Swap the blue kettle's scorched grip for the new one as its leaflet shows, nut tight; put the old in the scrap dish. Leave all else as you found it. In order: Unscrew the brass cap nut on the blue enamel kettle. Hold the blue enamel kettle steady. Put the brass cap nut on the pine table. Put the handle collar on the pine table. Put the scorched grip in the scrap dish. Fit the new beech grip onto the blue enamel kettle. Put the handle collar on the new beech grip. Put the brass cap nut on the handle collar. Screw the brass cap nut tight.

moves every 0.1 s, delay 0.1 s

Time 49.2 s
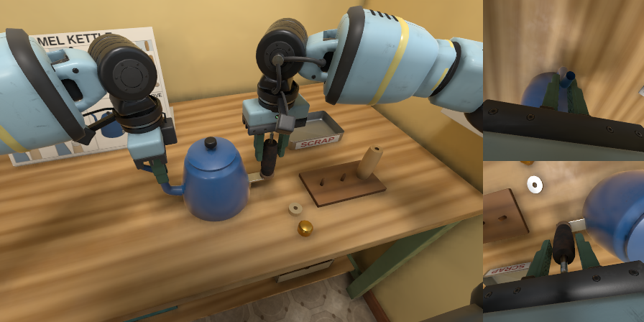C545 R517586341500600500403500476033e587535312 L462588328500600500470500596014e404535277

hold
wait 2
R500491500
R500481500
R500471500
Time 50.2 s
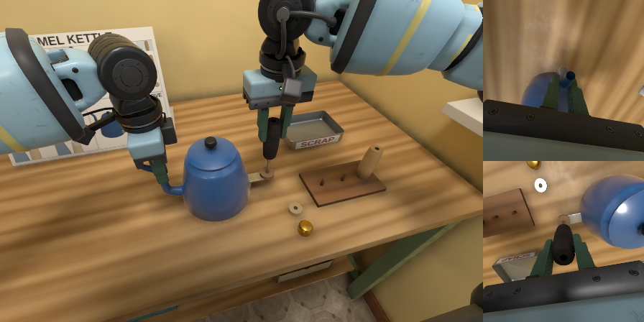C545 R517570341500600500403500476031e586527311 L462588328500600500470500596014e404535277

R499465500
R500473500
R500481500
R500490501
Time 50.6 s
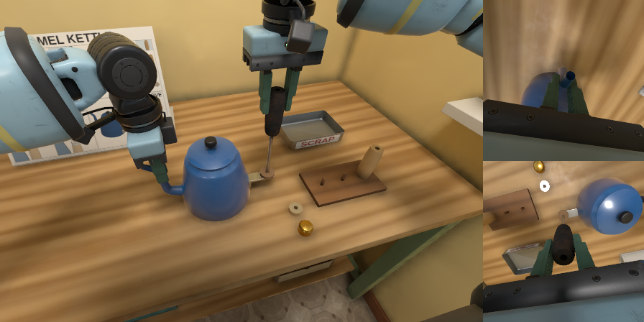C545 R517556341500600500403500476031e584521310 L462588328500600500470500596014e404535277

hold
hold
hold
R506503508
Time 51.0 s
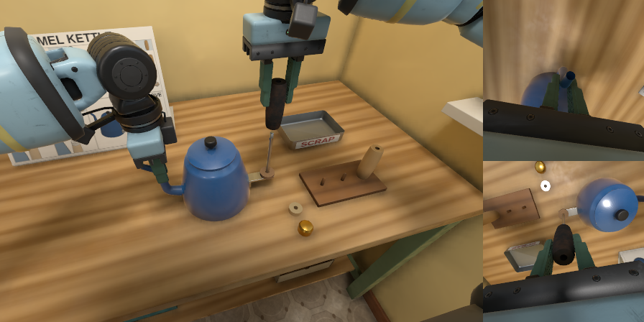C545 R517553341500600500403500476031e583520310 L462588328500600500470500596014e404535277

R514507517
R522511528500503500500
R526513535501505500500
R529515539501505500500e507506500
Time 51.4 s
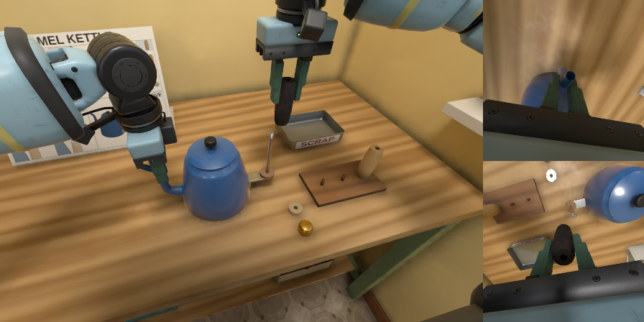C545 R524557350500600499402500479031e585522310 L462588328500600500470500595014e404535277

R530515539501505500500
R531515540501505500500
R531516540500505499500
R531515540500505499500
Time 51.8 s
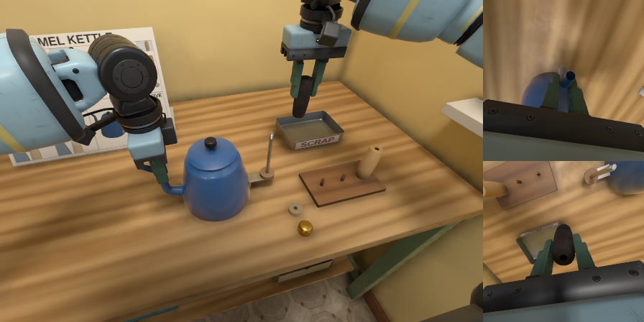C545 R537563367500600500401500486031e587526311 L462588328500600500470500595014e404535277

R529518539501506500500
R526525535501506500500
R521535528501505499500
R513543517501505499500
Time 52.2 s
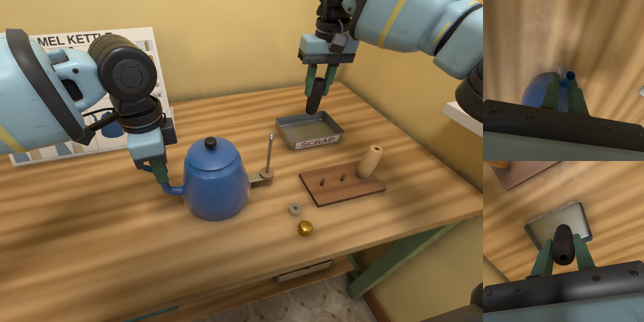C545 R549573382500600499400500494031e582530313 L462588328500600500470500595014e404535277

R505546508501505500500
R501541502501504500500
R499531500501504500500
R499520500
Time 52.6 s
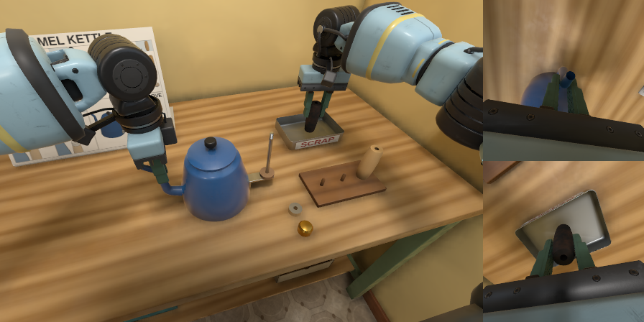C545 R552591385500600500400500501031e581539314 L462588328500600500470500595014e404535277

R500511500
R500505500
hold
hold
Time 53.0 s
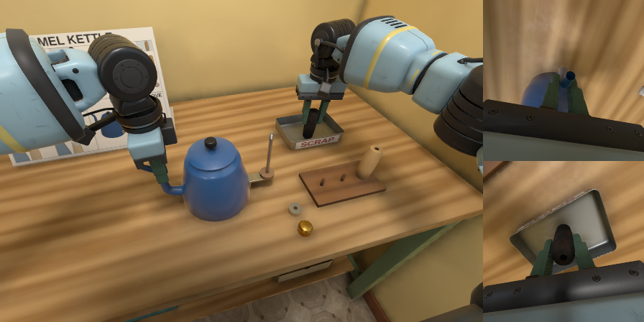C545 R552595385500600501400500503031e582542314 L462588328500600500470500595014e404535277

R500501500499500500519
hold
hold
hold
R499494500
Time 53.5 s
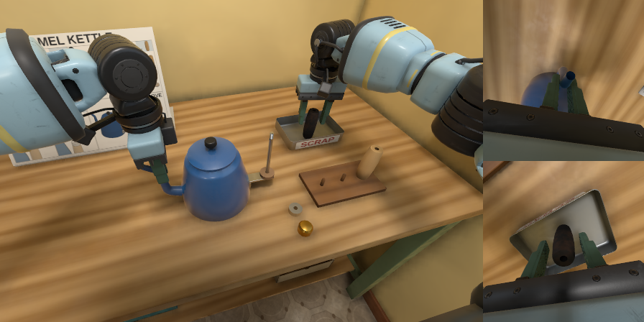C545 R552596385500600500400500503050e581542314 L462588328500600500470500596014e404535277

R499484500
R501472498
R503462495500499500500
R508463487500497500500
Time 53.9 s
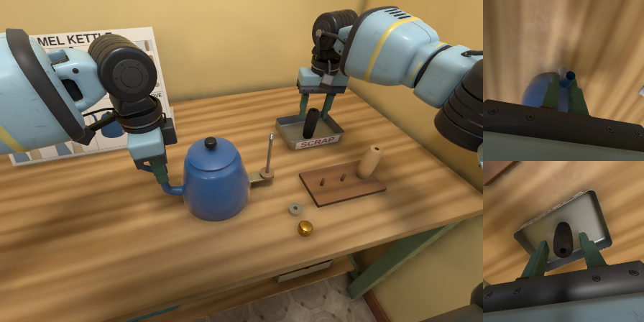C545 R552589385500600500400500502050e581539314 L462588328500600500470500596014e404535277

R515473475500495500500
R522486464500494500500e551492481
R525495458499493501500e555497476
R526500455499493501500
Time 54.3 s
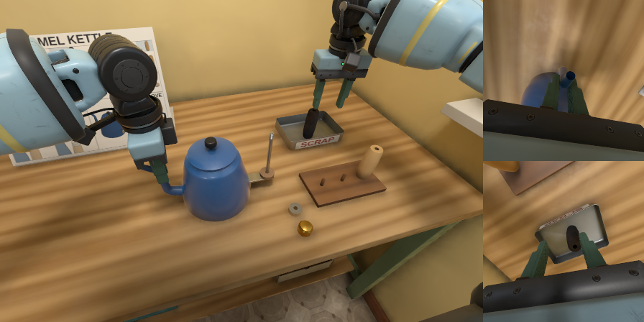C545 R558578375501600501400501496050e596534309 L462589328500600500470500596014e404536277

R527503455499493500500
R526502456499493500500
R525502457499493500500
R521501464499493500500
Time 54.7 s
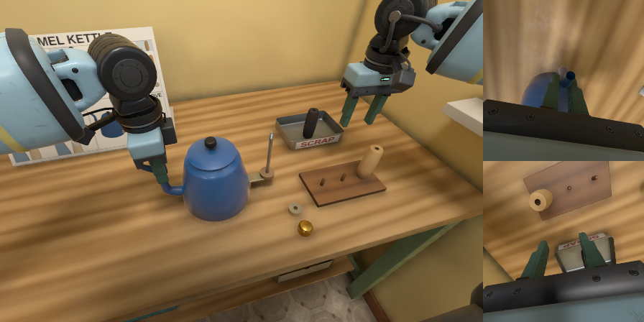C545 R569578356500600501401500485050e616535297 L462588328500600500470500596014e404535277

R516501474499493500500
R509501484499495500500
R504501493
R501501498499499500500
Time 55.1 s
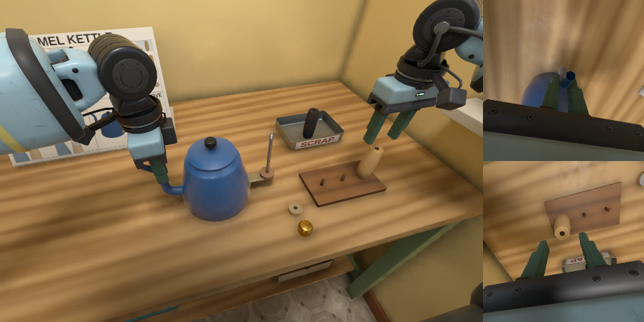C545 R576578344500600501403501476050e626537288 L462588328500600500470500596014e404535277

R500501500
hold
R500505500
R500515500
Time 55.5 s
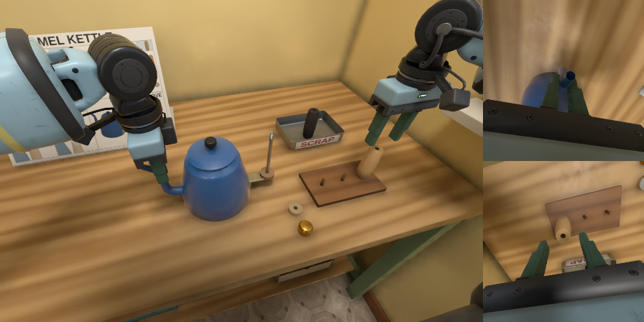C545 R576578343500600500403500475050e626537288 L462588328500600500470500596014e404535277

R501525499e503505498
R501530499e504505497
R501528500
R500521500
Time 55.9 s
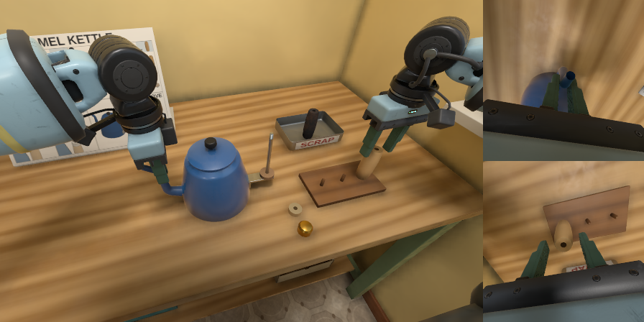C545 R576588343500600500403500476050e627539287 L462588328500600500470500596014e404535277

R499511500
hold
hold
R500500500500500500460
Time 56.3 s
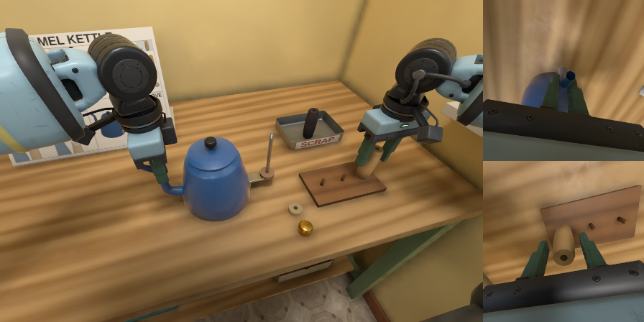C545 R576593343500600500403500476050e627541287 L462588328500600500470500596014e404535277

R500500500500500500460
R500500500500500500460
R500500500500500500466
hold
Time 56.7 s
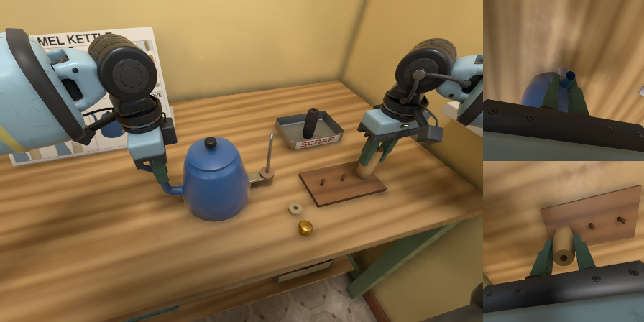C545 R576593343500600500403500476031e627541287 L462588328500600500470500596014e404535277

hold
R500489500
R500477500
R498467500
R494462500
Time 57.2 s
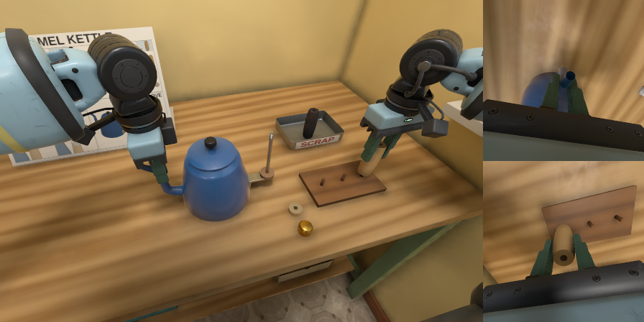C545 R576589343500600500403500476031e627540287 L462588328500600500470500596014e404535277

R484459500
R474459499
R466461499500500500500e478479517
R461464499
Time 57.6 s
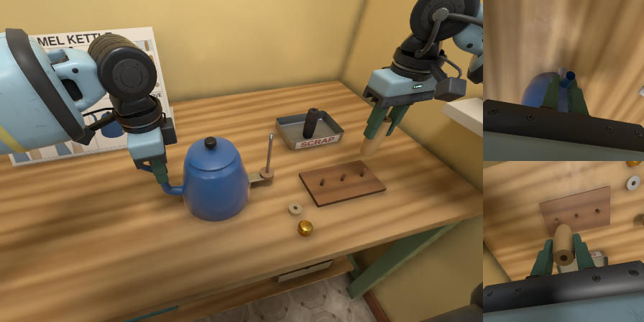C545 R570572343500600500403500476031e623534291 L462588328500600500470500596014e404535277

R456470498
R452478498
R449486498
R448491498e463487518
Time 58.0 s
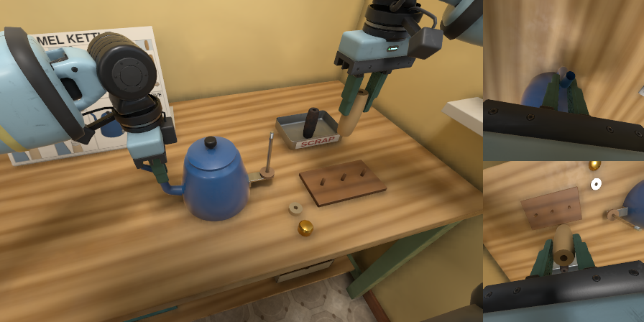C545 R551558342500600500403500476031e610526300 L462588328500600500470500596014e404535277

R449494498e462488516
R453496498e464490513
R463498498
R475498499
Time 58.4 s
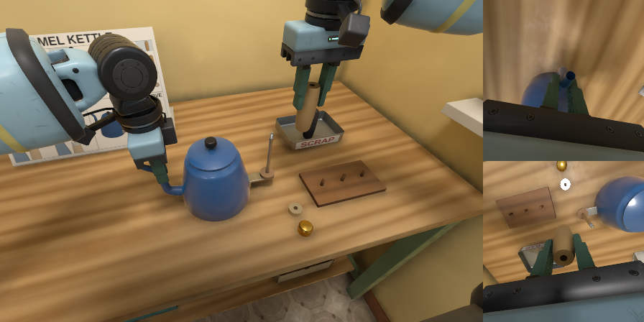C545 R530556342501600500403501476031e594521307 L462588328500600500470500595014e404535277

R488499500
R496500500
hold
hold
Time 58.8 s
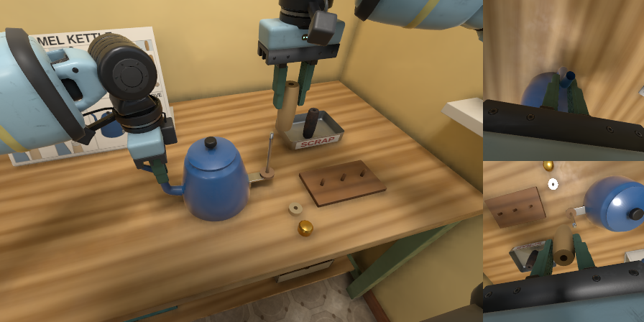C545 R523555342500600500403500476031e588520309 L462588328500600500470500595014e404535277

R493500498
R486502497
R486504497
R490505498
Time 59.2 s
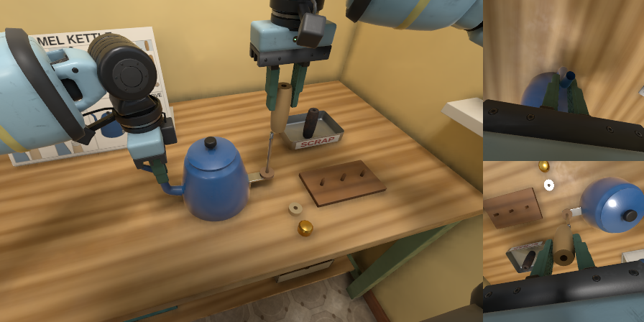C545 R519556341500600500403500475031e586520309 L462588328500600500470500596014e404535277

R496506499
R499506499
hold
R500501500
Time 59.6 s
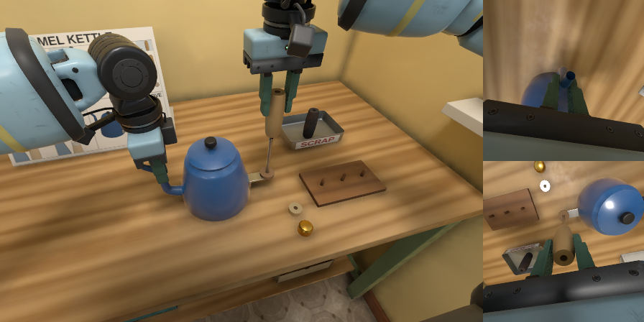C545 R517558341500600500403500476031e585521310 L462588328500600500470500596014e404535277

hold
hold
R500510500
R500521500
R500530500
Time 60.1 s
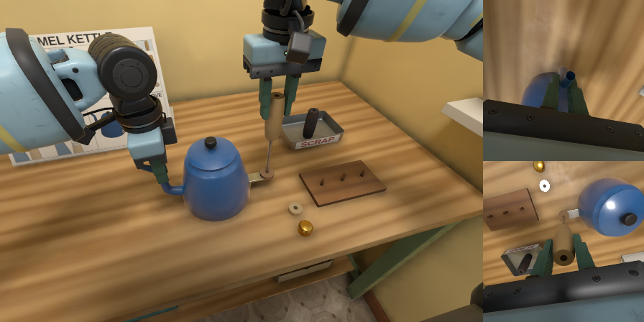C545 R517561341500600500403500475031e585522310 L462588328500600500470500596014e404535277

R500534500
R500536500
R500535500e506514501
R501531500e504512501
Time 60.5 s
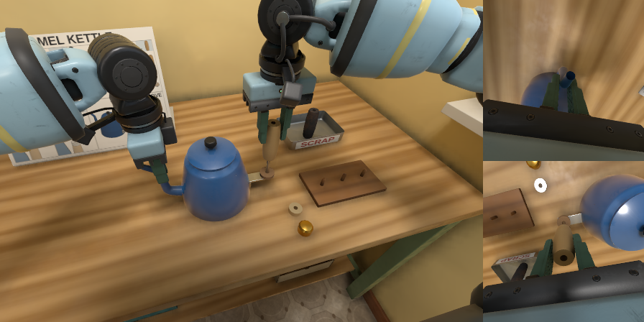C545 R517576341500600500403500476031e587529311 L462588328500600500470500596014e404535277

R501525500e503511501
R501518500e502508501
R500510500
R500505500
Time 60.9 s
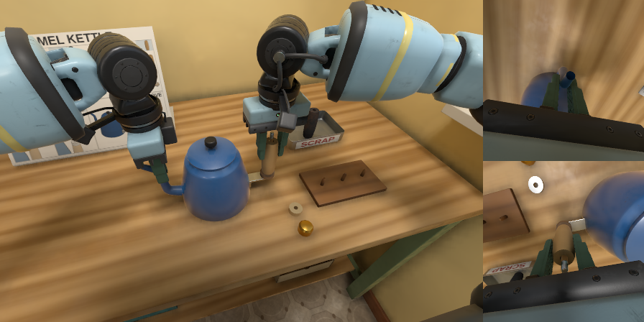C545 R517585341500600500403500476031e588533312 L462588328500600500470500596014e404535277

hold
hold
R501502500500500500515
hold
hold
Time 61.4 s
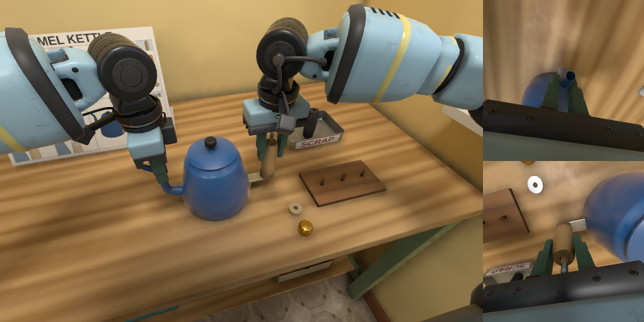C545 R517586341500600500403500476034e588534312 L462588328500600500470500596014e404535277

hold
R499493500
R499484500
R500474500
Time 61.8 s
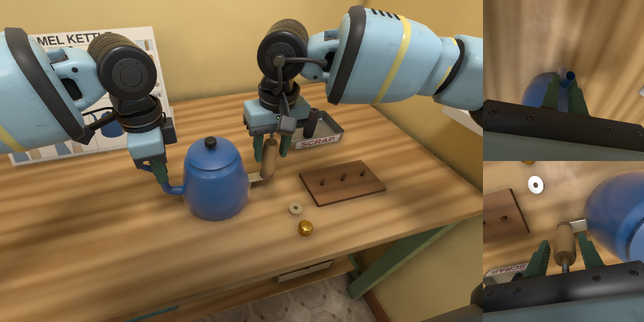C545 R517585341500600500403500476046e588534312 L462588328500600500470500596014e404535277

R500465500
R500462500
R500467500
R502478497
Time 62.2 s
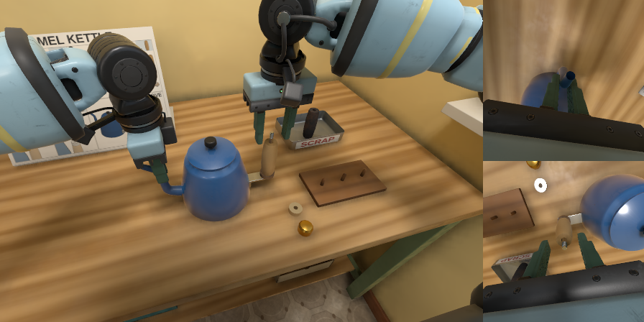C545 R517572341500600500403500476046e587528311 L462588328500600500470500596014e404535277

R504489493
R510500487e514497495
R515509480e520501494
R519518474e528508492
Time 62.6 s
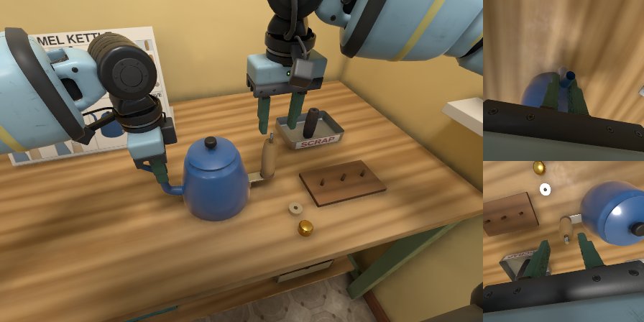C545 R519566338500600500403500476046e589525310 L462588328500600500470500596014e404535277

R522525470499500501500e531511490
R522532471e529515490
R517538476
R511543484
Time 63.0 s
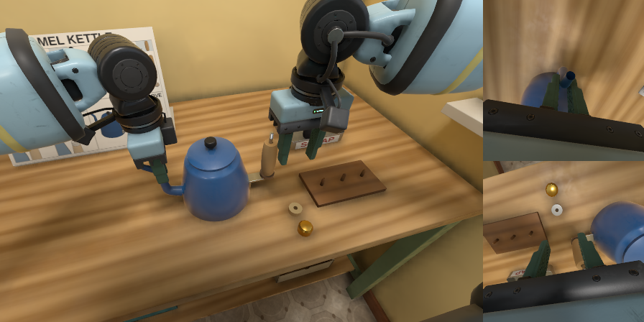C545 R528576326500600500403500476046e601530306 L462588328500600500470500596014e404535277

R506544492
R502539497
R500528499
R500517500
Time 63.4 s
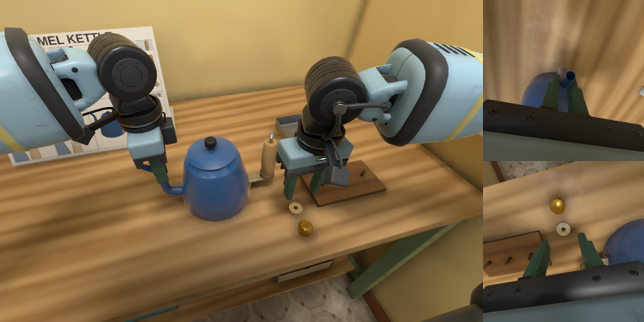C545 R531594321500600500403500476046e606539305 L462588328500600500470500596014e404535277

hold
hold
hold
hold
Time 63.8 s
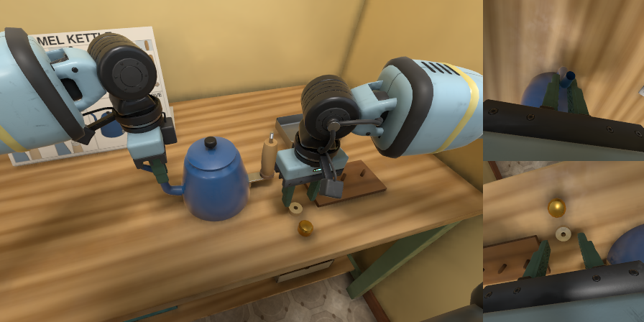C545 R531599321500600500403500476046e606541305 L462588328500600500470500596014e404535277

R500507500
R500514500e498504501
R501518500e500504500
R500518500
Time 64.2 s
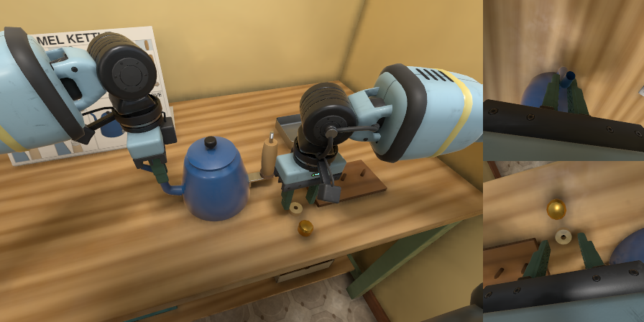C545 R531602321500600500403500476046e606541305 L462588328500600500470500596014e404535277

R500515500
R500511500
R500504500
hold
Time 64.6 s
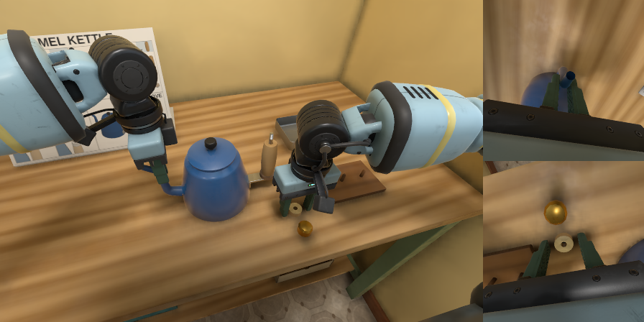C545 R531609322500600500403500476046e605545305 L462589328500600500470500596014e404536277

hold
R500500500500500500460
R500500500500500500460
R500500500500500500460
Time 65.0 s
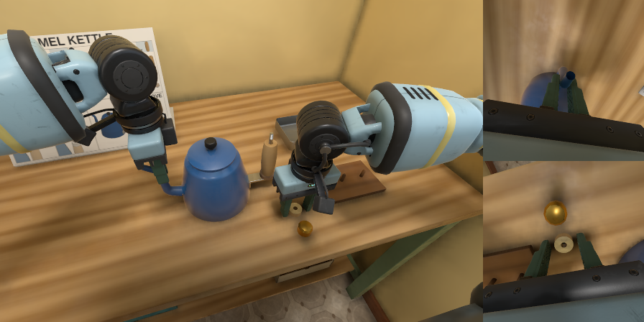C545 R531609321500600500403500476036e605545305 L462589328500600500470500596014e404536277

R500500500500500500471
hold
hold
R500490500
R500479501
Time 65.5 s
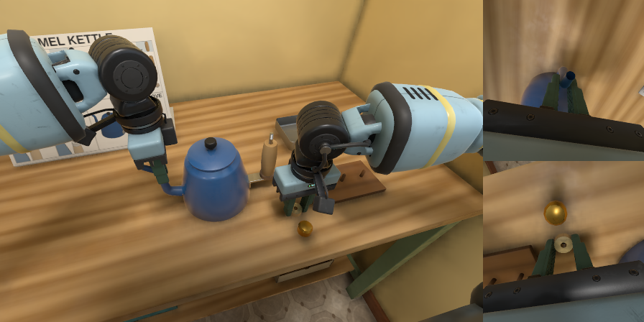C545 R531609321500600500403500476028e605545305 L462589328500600500470500596014e404536277

R499468501
R499460501
R499454502e498477500
R499452502
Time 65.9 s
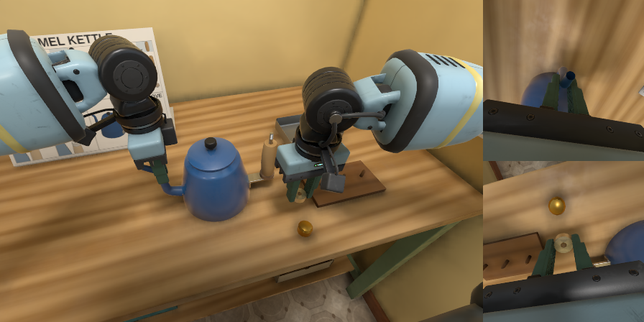C545 R531593322499600500403499476028e606540305 L462589328500600500470500596014e404536277

R497452504
R493453509
R486461518
R480471526500500499500e473483509
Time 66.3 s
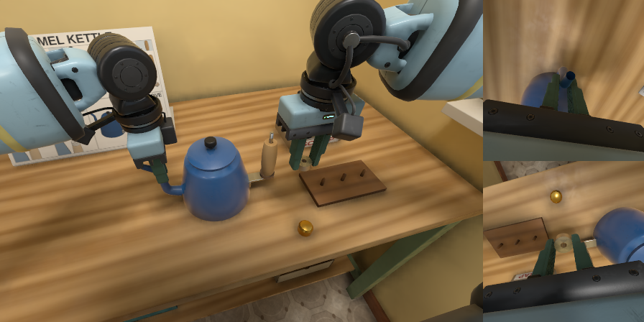C545 R529573325499600500403499475028e603530305 L462588328500600500470500596014e404535277

R477484531
R476495532
R481501526
R487502518
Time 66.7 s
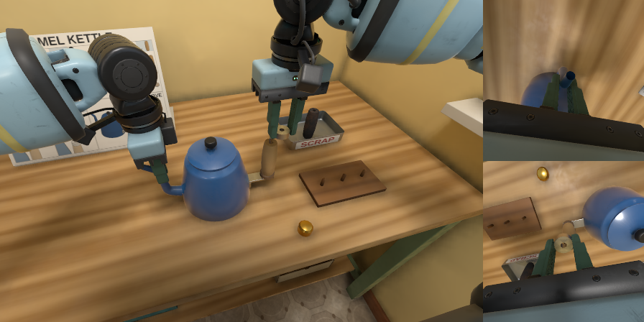C545 R519567337500600499403500476028e590525309 L462588328500600500470500596014e404535277

R494501509
R498501503
hold
hold
R500503500
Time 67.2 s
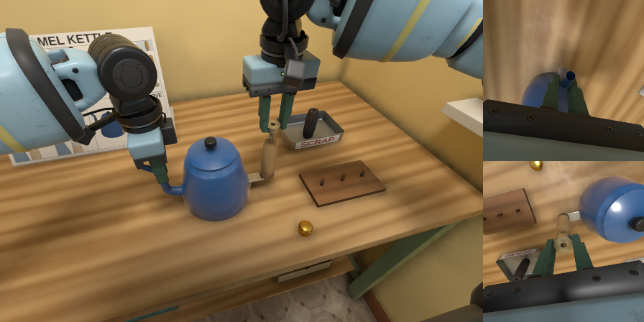C545 R517567341500600500403500476028e586526311 L462588328500600500470500596014e404535277

R500506500
R500507499
R500506499
R500504500
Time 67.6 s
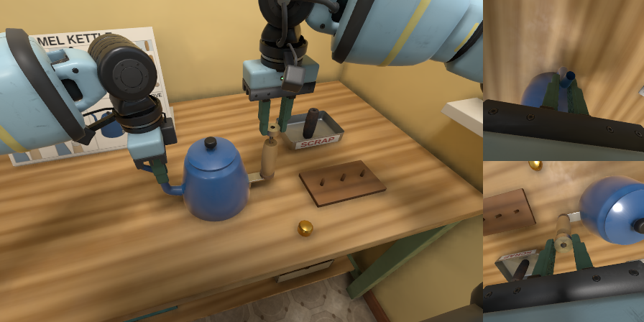C545 R517569341500600500403500476028e586527311 L462588328500600500470500596014e404535277

hold
hold
hold
R500507500
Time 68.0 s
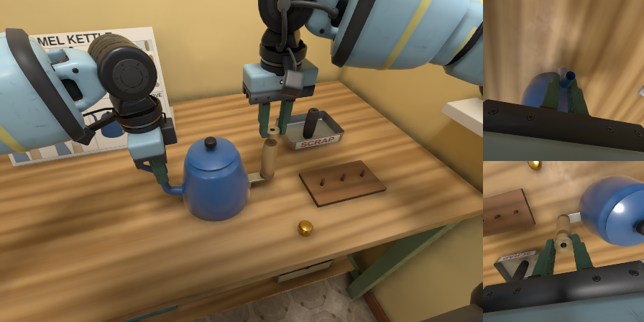C545 R517570341500600500403500476028e586527311 L462588328500600500470500596014e404535277

R500514500
R501514500
R500510500
hold
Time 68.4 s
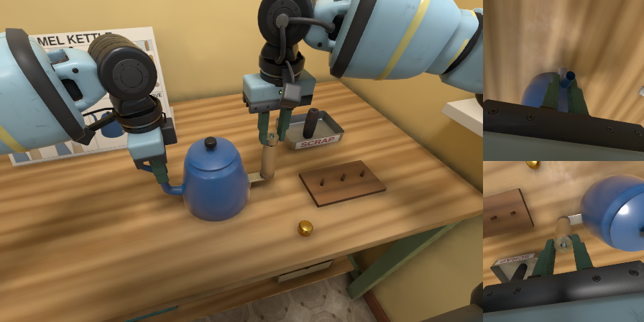C545 R517575341500600500403500476028e587529311 L462588328500600500470500596014e404535277

hold
R500501500500500500518
hold
hold
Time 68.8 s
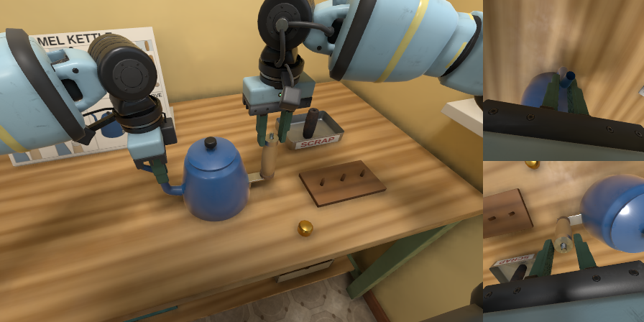C545 R517576341500600500403500476041e587530312 L462588328500600500470500596014e404535277

hold
R501498500
R500489500
R500479500
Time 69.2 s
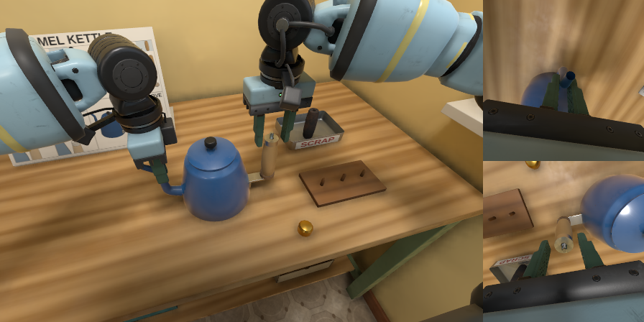C545 R517575341500600500403500476046e587530312 L462588328500600500470500596014e404535277

R500475499e498484497
R502477496e500487497
R506488489e508493496
R511501481
